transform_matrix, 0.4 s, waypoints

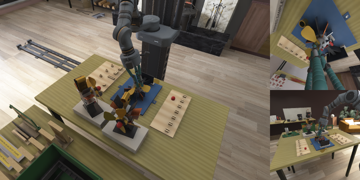R 600 219 101, -1 35 -94, -5 -94 -35, 15. Base. Camera 1177 529 745, -59 -35 -73, -52 85 1
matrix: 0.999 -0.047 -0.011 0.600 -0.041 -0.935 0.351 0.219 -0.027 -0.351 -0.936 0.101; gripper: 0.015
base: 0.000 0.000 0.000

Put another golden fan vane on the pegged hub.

matrix: 0.999 -0.047 -0.011 0.600 -0.040 -0.935 0.351 0.219 -0.027 -0.351 -0.936 0.095; gripper: 0.007
